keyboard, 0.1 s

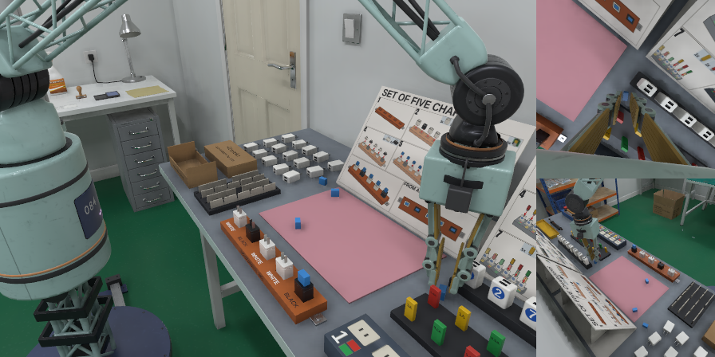R 295 489 545, 0 100 0, 85 0 -53, 22. Base. Camera 536, -2 45 89, 100 5 0

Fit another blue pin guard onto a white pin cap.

> f5 q1
